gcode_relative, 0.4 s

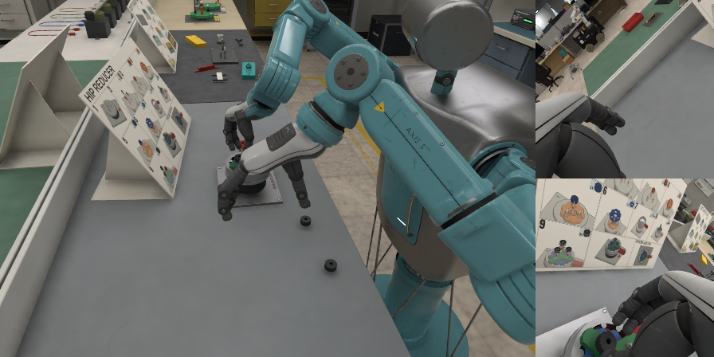R 546 -83 969, 0 0 -100, 45 -89 0, 28, tips 15 26 124, 24 68 125, 6 68 125. L 541 232 1061, 1 0 -100, -100 0 -1, 96, tips 15 12 123, 21 -106 124, 4 -106 125. Base. Camera 620 642 1409, -16 -80 -58, -99 17 3

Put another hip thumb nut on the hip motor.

T1 G91 G1 X-20.9 Y42.6 Z6.0 A0.0 B0.0 C18.9 S33.8
T1 M100 (thumb) 0.0 -1.5 0.0
T1 M100 (index) 0.0 1.5 0.0
T1 M100 (middle) 0.0 1.0 0.0
